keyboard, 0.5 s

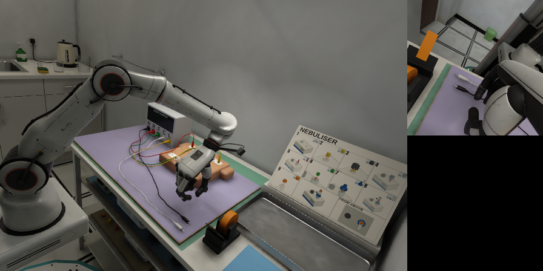R 53 558 705, 7 100 -4, -78 3 -63, 7, tips 24 46 155, 25 88 157, 9 62 105, -14 57 93, -30 56 85. Base. Camera 1424, 7 39 92, 99 -16 0

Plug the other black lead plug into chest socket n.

> a14 f20 s40 k12 q7 l3 x1
